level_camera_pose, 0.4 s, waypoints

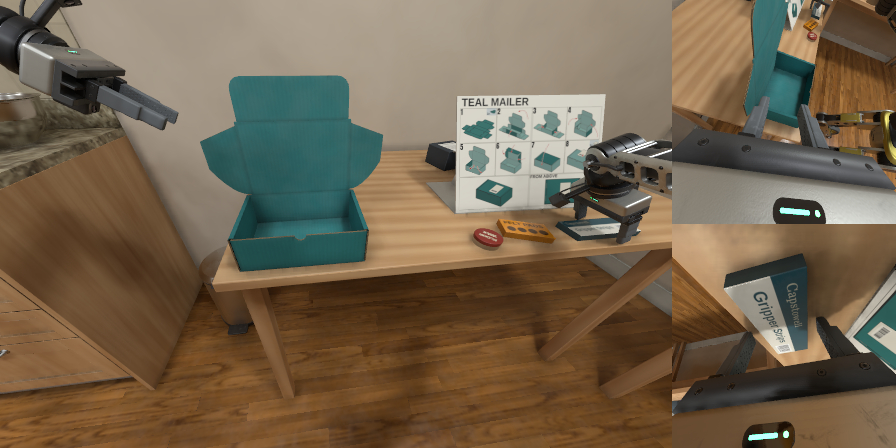R 636 321 433, 53 85 7, -13 0 99, 86. L -274 73 386, 80 58 18, 23 -3 -97, 41. Base. Head -7 36. Camera 1120, 0 59 81, 100 0 0
R659580358553585507487500599086 L431518346580558518523497403041 B500500500 E500500

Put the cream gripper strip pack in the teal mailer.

R659580358553585507487500599055 E501500
